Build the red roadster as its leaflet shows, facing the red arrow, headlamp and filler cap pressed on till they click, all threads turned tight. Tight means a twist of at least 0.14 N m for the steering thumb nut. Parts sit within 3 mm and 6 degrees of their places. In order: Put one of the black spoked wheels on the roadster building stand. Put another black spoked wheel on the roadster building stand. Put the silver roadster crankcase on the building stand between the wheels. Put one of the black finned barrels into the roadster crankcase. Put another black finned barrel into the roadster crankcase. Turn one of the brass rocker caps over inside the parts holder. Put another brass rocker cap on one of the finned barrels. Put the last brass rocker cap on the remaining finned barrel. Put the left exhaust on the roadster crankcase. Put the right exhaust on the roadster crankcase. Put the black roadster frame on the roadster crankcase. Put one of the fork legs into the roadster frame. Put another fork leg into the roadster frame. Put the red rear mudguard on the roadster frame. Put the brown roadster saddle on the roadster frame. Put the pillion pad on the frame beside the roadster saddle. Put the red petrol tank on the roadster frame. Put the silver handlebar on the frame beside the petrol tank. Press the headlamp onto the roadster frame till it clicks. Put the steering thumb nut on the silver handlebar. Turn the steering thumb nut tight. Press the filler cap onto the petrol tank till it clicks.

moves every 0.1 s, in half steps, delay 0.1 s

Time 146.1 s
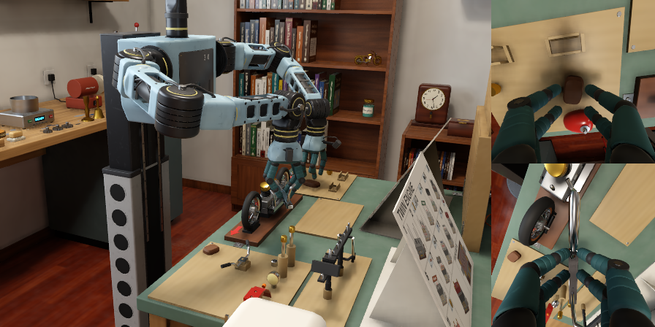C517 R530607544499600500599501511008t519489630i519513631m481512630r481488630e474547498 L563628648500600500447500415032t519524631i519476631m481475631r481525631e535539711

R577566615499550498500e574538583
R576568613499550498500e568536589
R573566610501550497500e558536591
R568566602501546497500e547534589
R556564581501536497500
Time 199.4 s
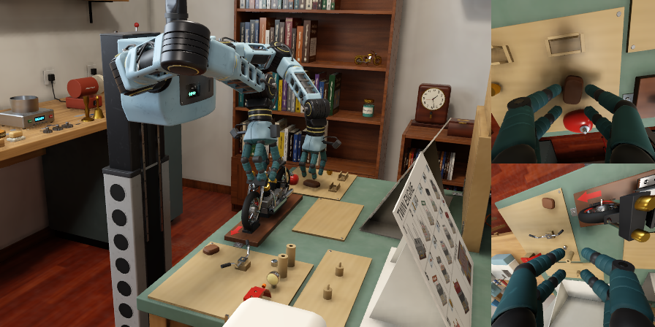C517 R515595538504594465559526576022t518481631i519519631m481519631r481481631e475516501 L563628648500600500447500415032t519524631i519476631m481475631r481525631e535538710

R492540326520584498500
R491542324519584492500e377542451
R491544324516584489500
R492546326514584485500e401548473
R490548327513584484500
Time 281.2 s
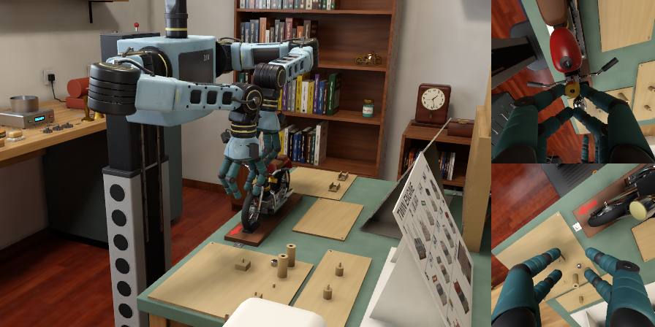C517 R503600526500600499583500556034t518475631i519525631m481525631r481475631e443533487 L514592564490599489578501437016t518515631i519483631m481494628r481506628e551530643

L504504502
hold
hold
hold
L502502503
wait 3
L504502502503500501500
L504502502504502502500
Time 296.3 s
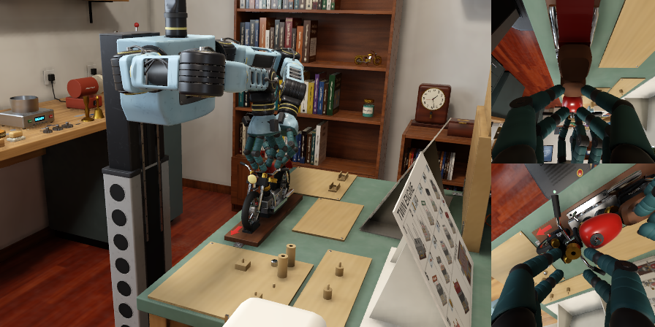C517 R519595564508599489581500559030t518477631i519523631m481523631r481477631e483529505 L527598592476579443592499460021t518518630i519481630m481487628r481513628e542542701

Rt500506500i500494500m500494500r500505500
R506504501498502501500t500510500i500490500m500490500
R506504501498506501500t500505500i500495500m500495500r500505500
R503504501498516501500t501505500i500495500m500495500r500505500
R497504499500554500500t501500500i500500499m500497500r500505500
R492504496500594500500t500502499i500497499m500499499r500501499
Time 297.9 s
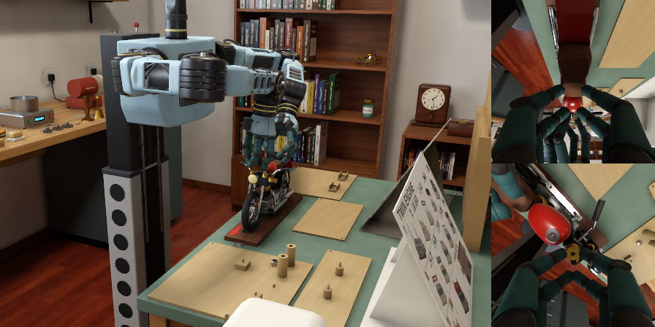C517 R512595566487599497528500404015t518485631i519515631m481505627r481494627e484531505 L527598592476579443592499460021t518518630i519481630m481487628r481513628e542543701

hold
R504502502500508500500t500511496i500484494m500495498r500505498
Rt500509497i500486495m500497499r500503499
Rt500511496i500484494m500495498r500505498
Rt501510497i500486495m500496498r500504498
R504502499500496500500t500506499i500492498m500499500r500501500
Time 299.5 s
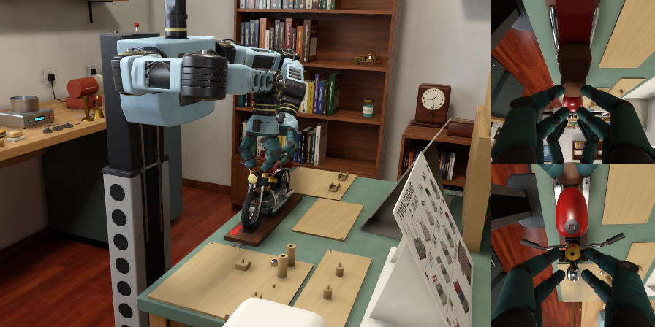C517 R515595563496599488594500466032t518476631i519524631m481521630r481479630e485530505 L527598592476579443592499460021t518518630i519481630m481487628r481513628e542543701

R524504503498366501500i500499500
R522504507500374500500m500501500
R518502505500408500500
R511502505500446500500
hold
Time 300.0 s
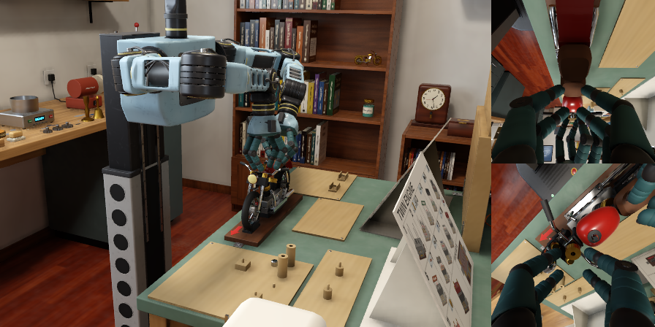C517 R518595563507599488587500549031t518476631i519523631m481523631r481477631e484529505 L527598592476579443592499460021t518518630i519481630m481487628r481513628e542543701

hold
R506504501
Ri500501500
hold
Rt500506500i500495500m500494500r500505500
Rt500511500m500490500r500510500
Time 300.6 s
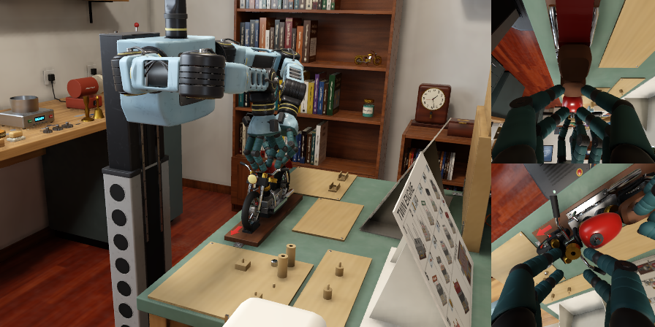C517 R519595564508599489582500558030t518477631i519523631m481523631r481477631e484530505 L527598592476579443592499460021t518518630i519481630m481487628r481513628e542543701

R506504501500502500500t500505500m500495500r500504500
R504504502500506500500t500505500i500495500m500495500r500504500
R503502501500516500500i500499500m500499500r500501500
R497502499500552500500t500508497i500491497m500491497r500509497e486496487
R493504497501594502500t500512495i500484494m500485494r500515494
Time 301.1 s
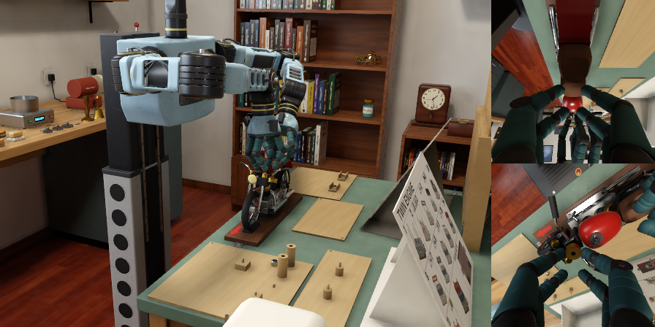C517 R519595563508599489583500555019t518484632i519518631m481515631r481484631e484530505 L527598592476579443592499460021t518518630i519481630m481487628r481513628e542543701

R489504498501626502500t500514494i500480491m500482491r500518492
R486504500501642502500t501514494i500479491m500486493r500514493e488504489
R485502503498648501500t501515493i500478490m500489494r500511494
R486502507498650501500
R487502514498650501500
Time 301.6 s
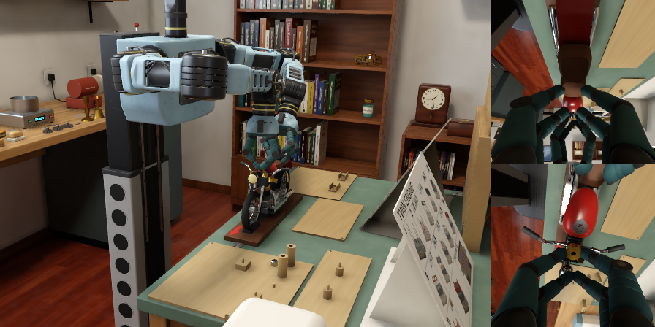C517 R515596563496599487596500472015t519485631i519517631m481506627r481494627e485530505 L527598592476579443592499460021t518518630i519481630m481487628r481513628e542542701

R490502517500650500500t500514494e479506480
R492502517500650500500e475502478
R497502517500642500500
R500502514501604502500
R504502509501560502500
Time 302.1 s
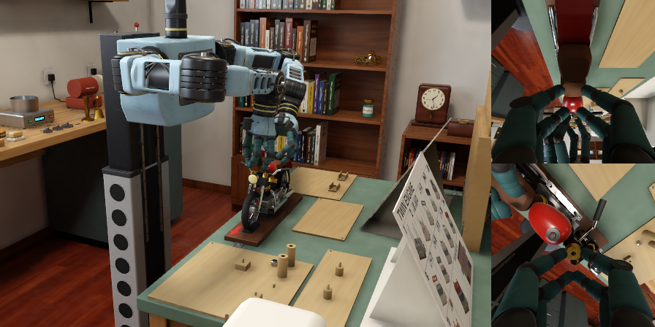C517 R512596566487599496529500404015t519485631i519517631m481506627r481494627e484531505 L527598592476579443592499460021t518518630i519481630m481487628r481513628e542543701

R505502504
R506502501500508500500
hold
hold
hold
R505502497500474500500t500511496i500484493m500492496r500508496
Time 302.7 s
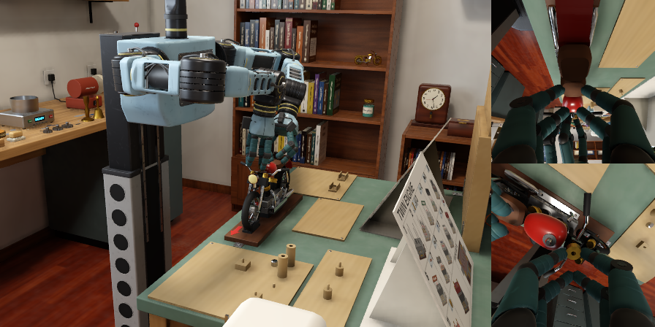C517 R512596567486599499512500401015t519485631i519517631m481506627r481494627e484532505 L527598592476579443592499460021t518518630i519481630m481487628r481513628e542543701

R507502493500446500500t500504499i500494498m500497499r500503499
R509502489500412500500t500499500i500501500m500501500r500499500
R513502486500390500500t500497500i500503500m500503500r500497500e489494491
R515502487500376500500t500495499i500506500m500505500r500495500e489490491
R518504488498370501500t500493500i500508500m500511502r500489502e489488491
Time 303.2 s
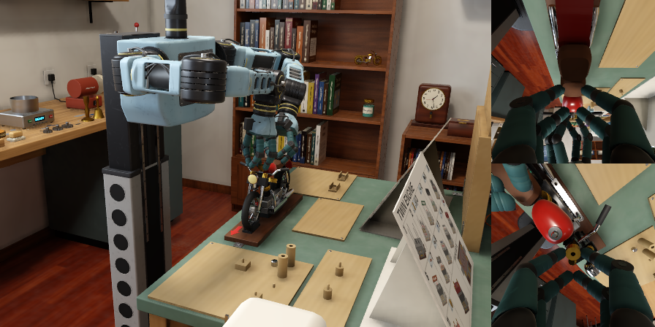C517 R512595565489599493555500416020t519482631i519519631m481508628r481492627e484532505 L527598592476579443592499460021t518518630i519481630m481487628r481513628e542543701

R519504489498366501500t500494500i500504500m500512503r500488503
R522504492498366501500t500497500m500511503r500489503
R522502497500366500500m500507502r500493502
R523502499500366500500m500505501r500496501e479492483
R524502503500366500500e478488481
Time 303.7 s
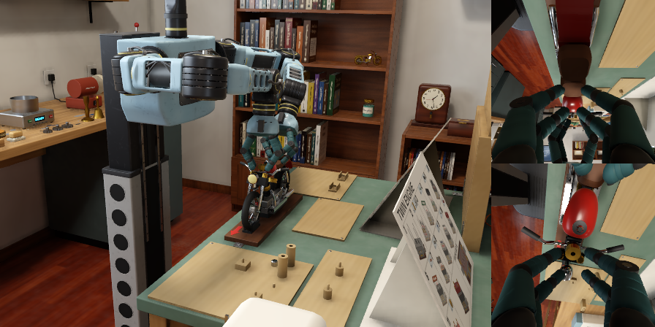C517 R516595563499599487600500491031t519477631i519524631m481521631r481479631e485530506 L527598592476579443592499460022t518518630i519481630m481487628r481513628e542543701

R522504504498374501500r500498500
R516504506500408500500
R512504504500446500500
hold
hold
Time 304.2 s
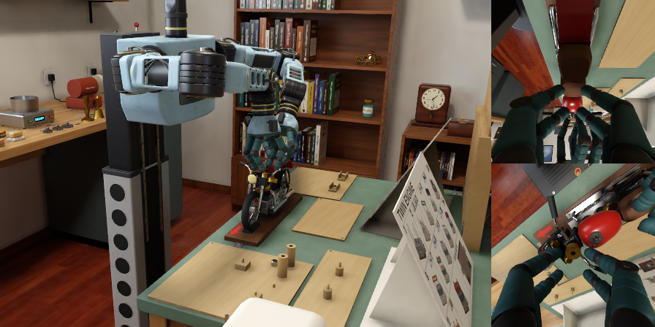C517 R519596563508599489584500555031t519477631i519523631m481523631r481477631e484529505 L527598592476579443592499460021t518518630i519481630m481487628r481513628e542542701

hold
hold
Rt500505500i500495500m500494500r500505500
R504504502498502501500t500502500i500499500m500498500r500501500
R504504502498506501500t500505499i500491498m500491498r500509498
R503502501500516500500t500510497i500483495m500483494r500517495
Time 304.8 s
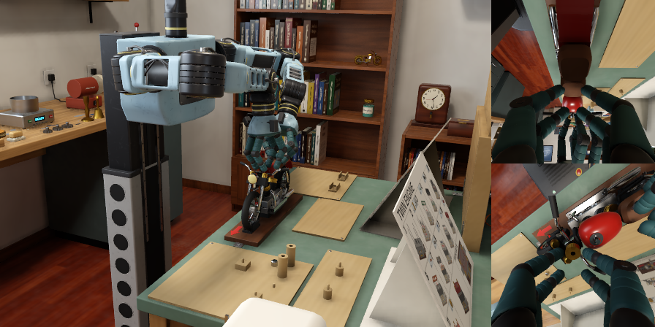C517 R519596564508599489583500556025t519479631i519521631m481520631r481479631e484529505 L527598592476579443592499460021t518518630i519481630m481487628r481513628e542542701

R499502498500552500500t500503501i500497501m500496501r500503501
R492502496500592500500t500497502i500504502m500499502r500501502
R486504497501624502500t500500501i500498500m500503502r500497502e489504491
R484504499501640502500t500507497i500489495m500492496r500509496
R485504503500644500500t500515494i500478491m500481491r500519491
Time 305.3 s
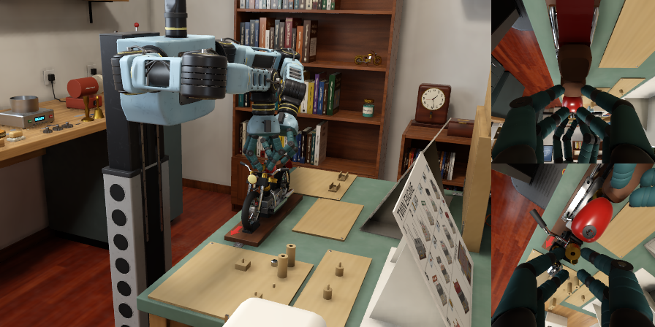C517 R517595563503599487598500520021t519481631i519518631m481513631r481486631e484530505 L527598592476579443592499460022t518518630i519481630m481487628r481513628e542542701

R486504507500646500500t500515494i500477490m500480491r500520491
R488502511498646501500m500487494r500513494
R489502515500648500500e479506480
R492502517500648500500e476502480
R495502518500640500500 Le511504478
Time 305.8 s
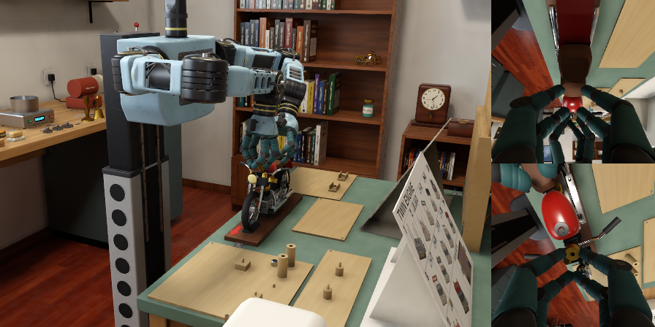C517 R513596564490599491571500429015t519484630i519515630m481505628r481494628e485532505 L527598592476579443591499460021t518518630i519481630m481487628r481513628e542543701

R497502514501602502500e474504477
hold
R505504504500524500500
R504502502500508500500
R506502501
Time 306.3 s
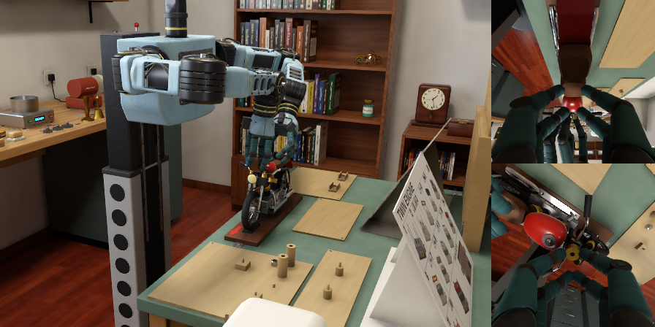C517 R512596567487599499514500401015t519484630i519515630m481505628r481494628e484532504 L527598592476579443591499460022t518518630i519481630m481487628r481513628e542542701

hold
hold
R506502498500476500500t500508497i500487495m500493496r500508496
R505502494500452500500t500501499i500498499m500499499r500501499
R508502490500418500500t500498500i500502500m500502500r500498500
R511504488500394500500t500497500i500504500m500503500r500496500
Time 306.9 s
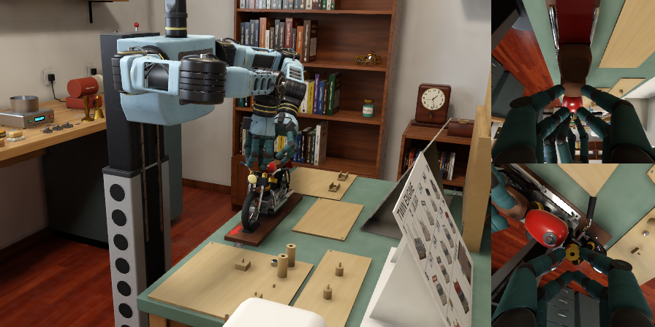C517 R512596566487599497527500404018t519482630i519516630m481506628r481493628e484532504 L527598592476579443591499460022t518518630i519481630m481487628r481513628e542542701

R515504487498376501500t500495500i500506500m500510501r500490501e490490492
R518504488498370501500t500493500i500507500m500513502r500488502e490486492
R520502491498368501500t500497501i500504501m500512503r500489503
R522502492500368500500m500509502r500492502
R522504497500366500500
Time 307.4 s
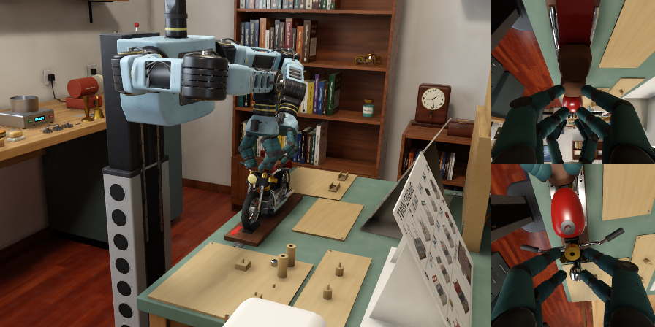C517 R514596563494599488589500455031t519476631i519523631m481519630r481481630e485531506 L527598592476579443591499460022t518518630i519481630m481487628r481513628e542543701

R523504499500366500500r500497501
R524502503498366501500e478492479
R522502504498374501500m500501501e476490480
R518502505498408501500
R512504504500446500500
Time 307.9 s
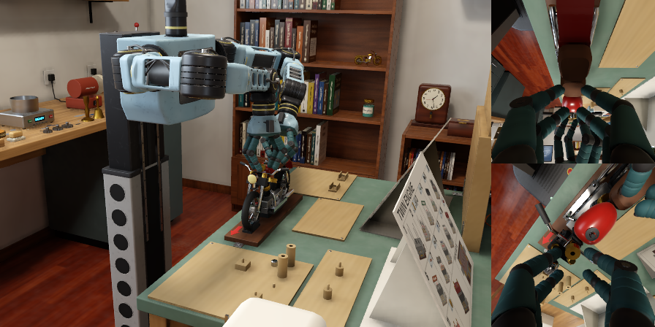C517 R518596563505599487591500541031t519477631i519523631m481523631r481477631e484530505 L527598592476579443591499460022t518518630i519481630m481487628r481513628e542542701

hold
hold
hold
hold
Rt500505500i500494500m500494500r500505500
R504504502500502500500
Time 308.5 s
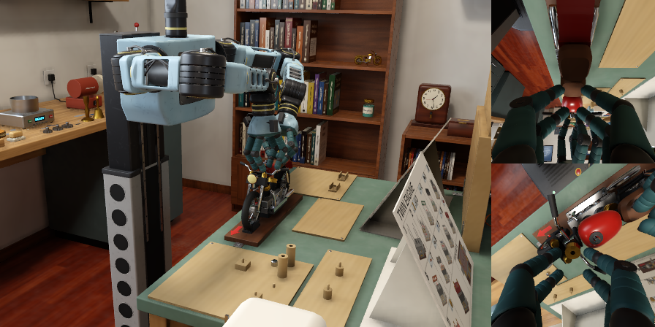C517 R519596563508599489584500555030t519477631i519523631m481523631r481477631e484529505 L527598592476579443591499460022t518518630i519481630m481487628r481513628e542542701

R504504502500506500500t500506500i500494500m500494500r500505500
R503502501498516501500t500506500i500494500m500494500r500505500
R499502498498550501500t500505500i500498500r500505500
R493504497501590502500t500503499i500495498m500495498r500504499
R487504499501622502500t500508496i500486494m500489495r500511495e488504489
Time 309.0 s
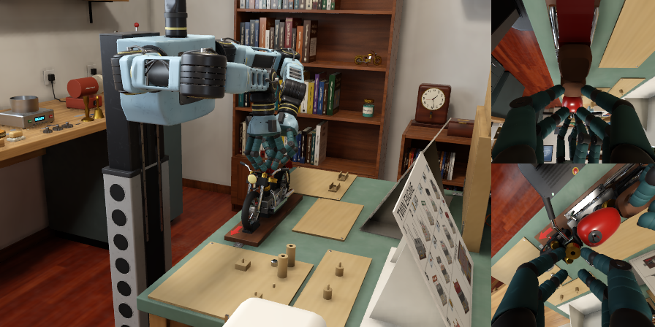C517 R518595563506599487591500542019t519483632i519518632m481514631r481485631e484529505 L527598592476579443591499460022t518518630i519481630m481487628r481513628e542542701

R486504500500638500500t500514494i500478490m500482491r500518492
R485502503500642500500t500515493i500477489m500482491r500518491
R486502507500644500500t500516493i500477489
R487502514500644500500i500477490
R490502517500646500500e481504484
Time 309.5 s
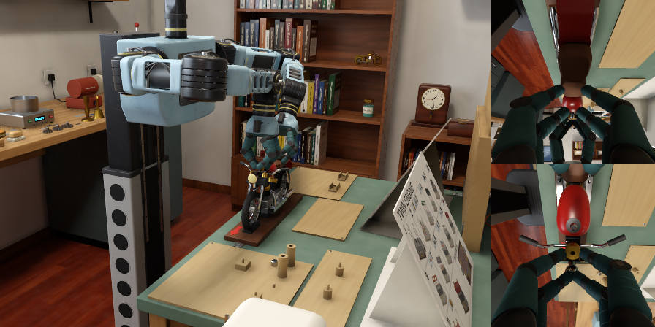C517 R514596563494599488589500454015t518484630i519515631m481505627r481494627e485531505 L527598592476579443591499460022t518518630i519481630m481487628r481513628e542543701

R494502519500646500500t501515494
R498502518500638500500
R501502516501602502500
hold
hold
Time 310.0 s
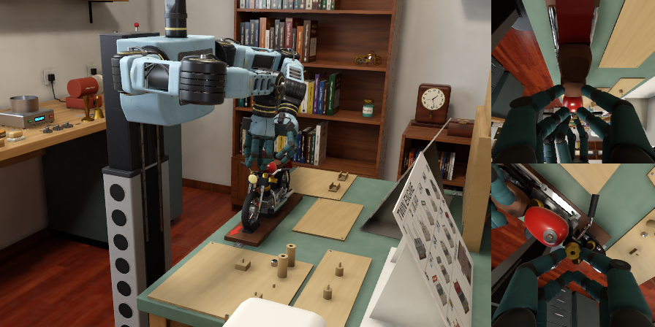C517 R511596566487599497521500402015t519484630i519515631m481505627r481494627e484532505 L527598592476579443592499460022t518519630i519481630m481487628r481513628e542542701

hold
hold
hold
R509502499500480500500t500511496i500482493m500491496r500509496
R509502496500458500500t500504499i500494498m500497499r500503499
R510502490502424499500t500499500i500501500m500501500r500499500
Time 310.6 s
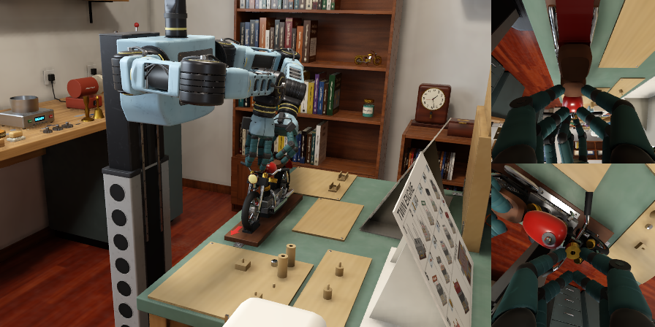C517 R511596566486599498516500401015t519484630i519515631m481505627r481494627e484533505 L527598592476579443592499460022t518519630i519481630m481487628r481513628e542542701

R514502488502396499500t500497500i500503500m500503500r500497500e485488489
R515502487500376500500t500495500i500504500m500505500r500495500 Le511506480
R518502488500368500500t500493500i500507500m500512502r500489502e486488487
R519502489500366500500t500495500i500505500m500513503r500488503e484494487
R520504491500368500500t500498500m500511503r500490503e481500484 Le512498479
